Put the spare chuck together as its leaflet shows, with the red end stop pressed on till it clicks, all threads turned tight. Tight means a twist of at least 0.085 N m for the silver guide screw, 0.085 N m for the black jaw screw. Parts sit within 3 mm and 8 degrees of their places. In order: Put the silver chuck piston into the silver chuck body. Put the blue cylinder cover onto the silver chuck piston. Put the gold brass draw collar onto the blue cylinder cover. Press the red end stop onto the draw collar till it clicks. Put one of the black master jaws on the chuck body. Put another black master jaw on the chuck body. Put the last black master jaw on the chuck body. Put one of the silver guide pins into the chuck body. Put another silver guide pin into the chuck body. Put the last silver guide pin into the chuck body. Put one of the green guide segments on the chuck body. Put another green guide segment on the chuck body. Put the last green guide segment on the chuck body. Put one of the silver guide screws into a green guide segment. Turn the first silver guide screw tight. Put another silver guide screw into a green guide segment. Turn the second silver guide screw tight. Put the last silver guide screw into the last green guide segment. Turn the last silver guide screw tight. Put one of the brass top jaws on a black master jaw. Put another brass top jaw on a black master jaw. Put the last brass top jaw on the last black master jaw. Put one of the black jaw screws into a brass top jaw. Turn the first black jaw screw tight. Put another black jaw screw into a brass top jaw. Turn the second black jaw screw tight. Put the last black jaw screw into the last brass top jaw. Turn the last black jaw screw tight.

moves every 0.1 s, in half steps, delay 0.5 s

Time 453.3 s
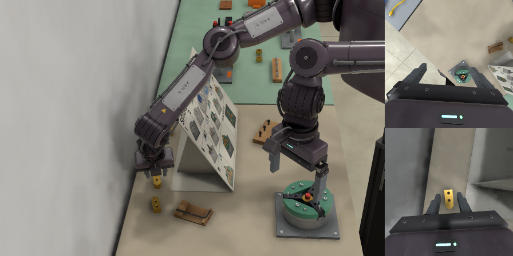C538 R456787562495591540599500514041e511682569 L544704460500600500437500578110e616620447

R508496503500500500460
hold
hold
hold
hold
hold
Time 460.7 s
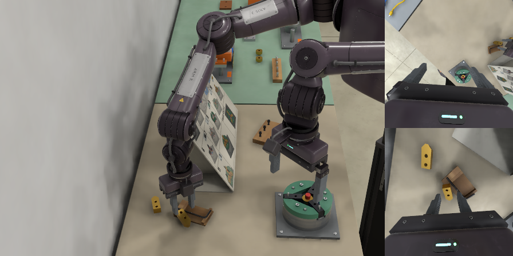C538 R479781520500600499588501547040e507675579 L544704460500600500437500578110e616620447

R512498489502484501500
R513498487500484500500
R510498488500486500500
R508498491500488500500
hold
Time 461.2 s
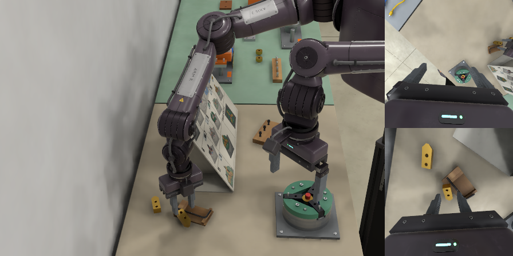C538 R479781519500600499587501549040e507675579 L544704460500600500437500578110e616620447

hold
hold
hold
hold
R500498500
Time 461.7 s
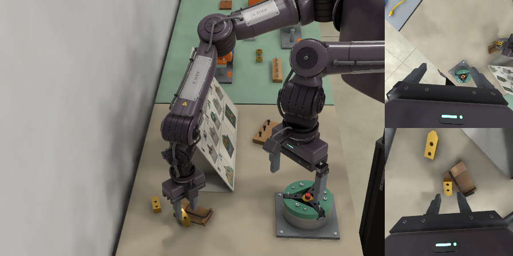C538 R481781516500600499580500560040e508674575 L544704460500600500437500578110e616620447

R498500499
hold
hold
hold
hold
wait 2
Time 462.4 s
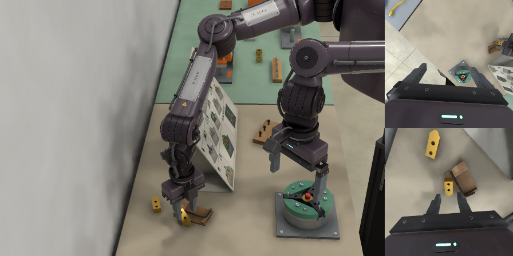C538 R480781516500600499579500561040e508674575 L544704460500600500437500578110e616620447

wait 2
R500498507
R496496514
R494496517
R493498519
R494498517
R493498515
R497496508
hold
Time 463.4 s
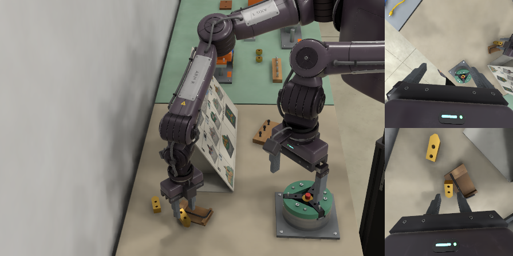C538 R479781517500600499579500561040e508674576 L544704460500600500437500578110e616620447

hold
hold
hold
hold
hold
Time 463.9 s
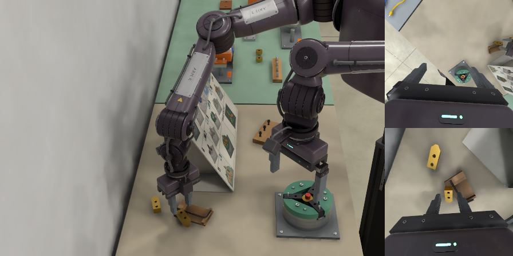C538 R477781521500600499579500561040e507674579 L544704460500600500437500578110e616620447

hold
hold
hold
R504498500502502501500
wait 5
R502498501
hold
hold
hold
R504498500
hold
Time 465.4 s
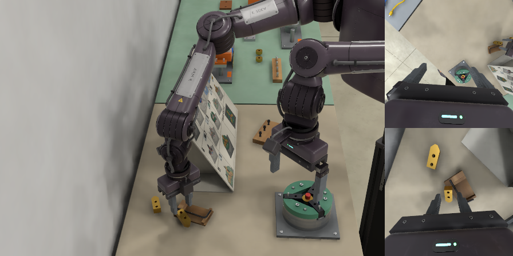C538 R477781521500600500580500560040e507674578 L544704460500600500437500578110e616620447

R503498502
R502498504
R501498503
R501498503
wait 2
R503498502
hold
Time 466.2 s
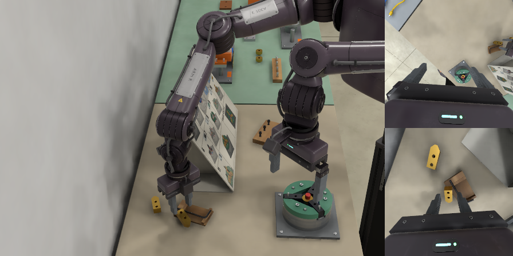C538 R477781521500600500580500560040e507674578 L544704460500600500437500578110e616620447

hold
R504500498503500502490
R505502496508500505500
R509506494515502510500
R509508489521504511500
R510512488525504513500
R509512489525504513500
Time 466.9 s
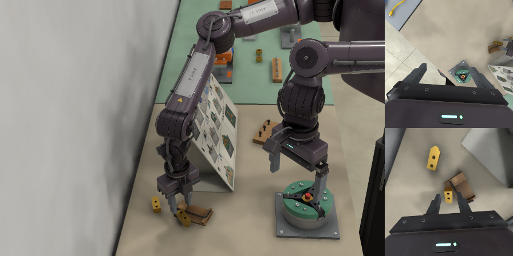C538 R477781521500600500580500560040e507674579 L544704461500600500437500578110e616620447

R509512494521504511500
R508512498513504509500
R505512503507502504500
R500514507
R500510507
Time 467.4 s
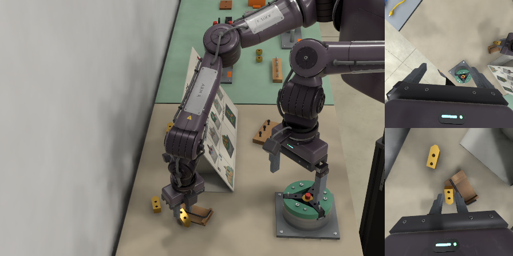C538 R478785518490597520582496557030e513678561 L544704460500600500437500578110e616620447

R501504506
hold
hold
R506498502499500502470
hold
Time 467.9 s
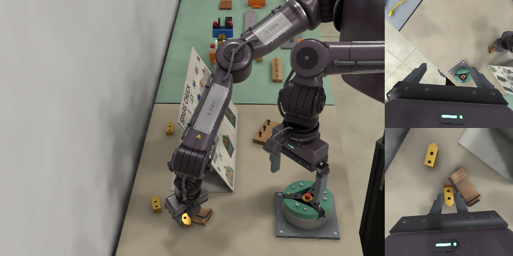C538 R478789518487595527583495556030e518682553 L544704460500600500437500578110e616620447

hold
hold
hold
R502498504
hold
